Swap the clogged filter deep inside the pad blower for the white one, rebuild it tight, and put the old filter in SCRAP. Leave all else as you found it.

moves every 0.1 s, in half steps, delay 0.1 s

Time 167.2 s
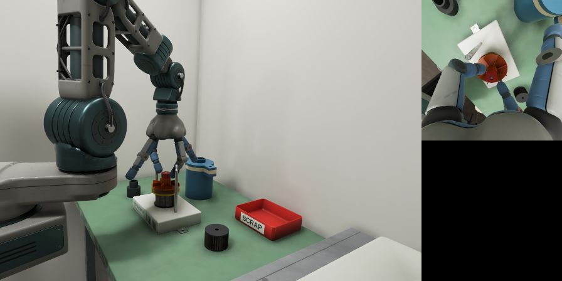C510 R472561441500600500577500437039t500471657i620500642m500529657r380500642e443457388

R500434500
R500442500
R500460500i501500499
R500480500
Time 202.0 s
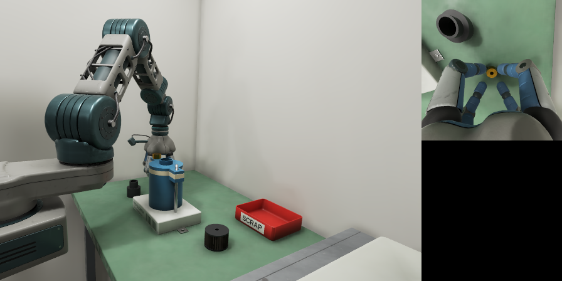C510 R459586495500600500549500587039t500471657i528500657m500529657r471500658e446474441

R500520500
R500524500
R500520500t500506500i494500500m500494500r506500500
R500514500i496500500m500496500r505500500
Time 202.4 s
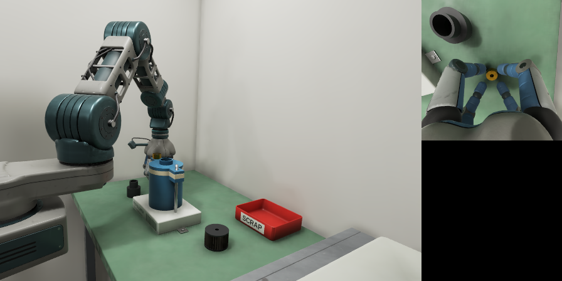C510 R459589496500600500549500587039t500471657i528500657m500529657r471500658e446476443

R500508500t500504499i493500498m500493498r507500498
Rt500504500i496500500m500496500r504500500
R500500500t500505500i496500500m500496500r505500500
Ri497500501m500497501
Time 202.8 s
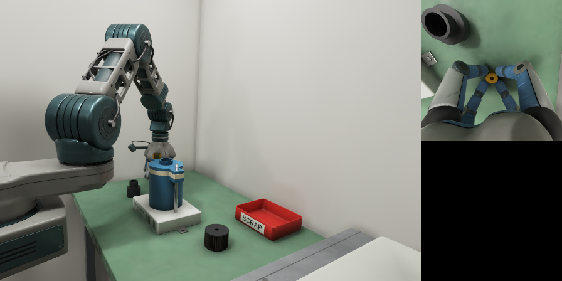C510 R459591496500600500549500587027t500477657i522500657m500523656r477500657e447477444

Rt500504500i496500500m500496500r504500500
R500498500t500501500i498500500m500498500r501500500
R500486500t500505498i493500497m500493497r507500497
R501470498t500509495i487500493m500487493r514500493
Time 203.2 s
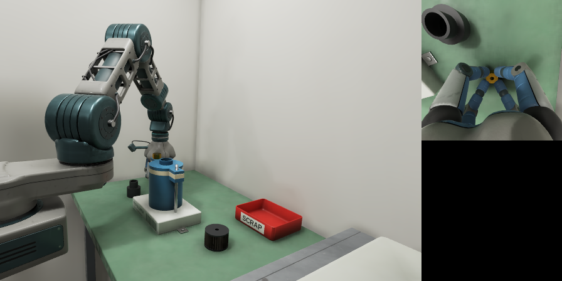C510 R459591496500600500549500587021t500481658i520500658m500521658r480500658e447477444

R502440496500496500500t500512493i483500490m500482490r518500490
R502414490500490500500t500511494i484500491m500483491
R507396479500476500500t500510495
R511390464500462500500
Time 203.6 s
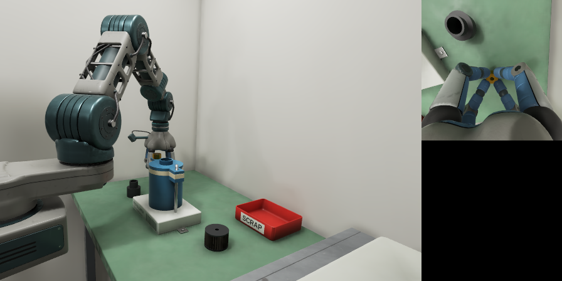C510 R459579495500600500547500588018t500482656i518500656m500519657r482500657e445471438

R518394449498446499500
R521402435498428499500
R526418420497412501500e511474404
R529432408497400501500
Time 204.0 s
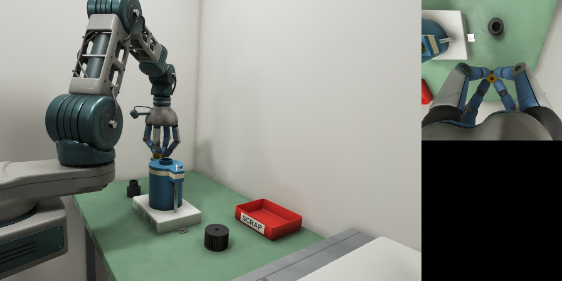C510 R462557485501600501510499599018t500482656i518500656m500519657r482500657e445462421

R534448401497392501500
R532462400498390499500
R532472400500388500500
R533480399498390499500
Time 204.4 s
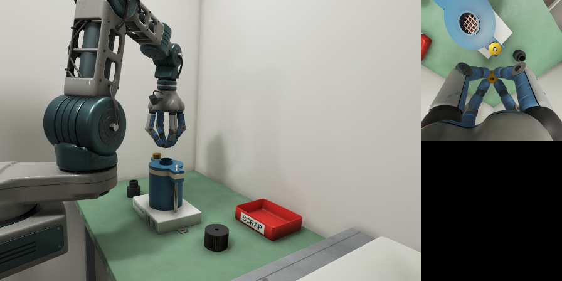C510 R469545465500600501439500580018t500482656i518500656m500519657r482500657e447458400

R532488400498390499500
R531494402497390501500
R529498406497394501500
R528502414498404499500
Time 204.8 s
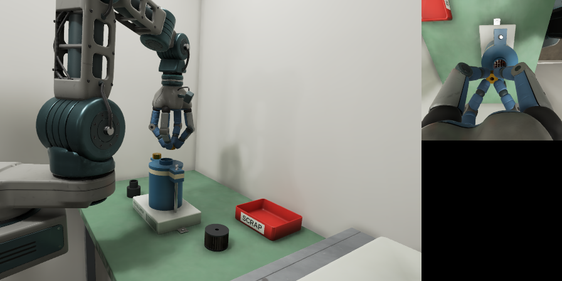C510 R476542444500600500401500512018t500482656i518500656m500519657r482500657e446457381

R522510433500424500500
R516518452500446500500
R508522475500470500500
R501524492
